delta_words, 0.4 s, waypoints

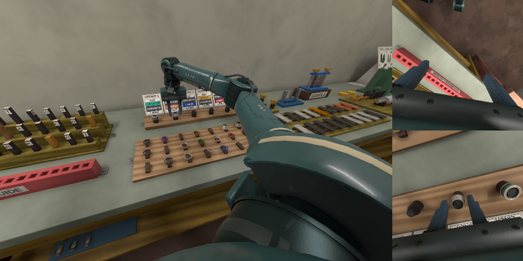R -103 297 577, 0 100 0, -96 0 -29, 38. L -426 126 36, 0 100 0, -67 0 -74, 110. Base. Head -48 35. Camera 333, 0 57 82, 100 0 0

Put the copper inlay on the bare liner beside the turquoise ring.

R right 8 up 17 near 4 B500500500
